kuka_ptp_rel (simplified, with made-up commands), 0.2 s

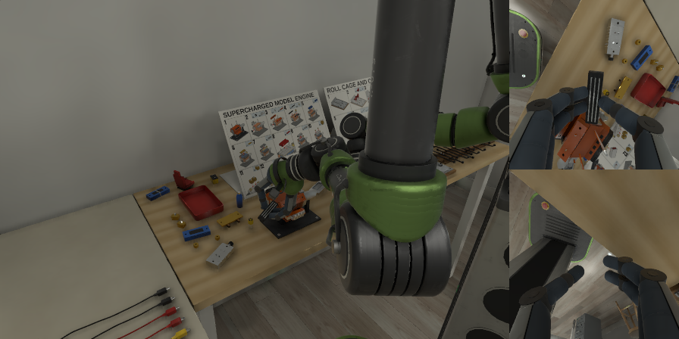R joints 0 -27 105 32 -103 68, 204 -175 842, -15 -7 -99, 43 -90 0, 26, tips 0 -22 145, 12 20 146, -12 21 146. L joints -55 -20 105 -62 -63 -98, 371 42 912, 38 5 -92, 91 13 39, 12, tips 0 14 143, 12 -16 146, -12 -15 146. Torso joints 782. Base. Camera -36 601 1421, 55 -68 -50, -79 -61 -3

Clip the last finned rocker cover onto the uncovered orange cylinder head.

R: GRIP(25.8)
L: PTP_REL {A1 -7.94, A2 -1.27, A3 -4.03, A4 -13.94, A5 3.81, A6 10.94}
L: GRIP(0.0)
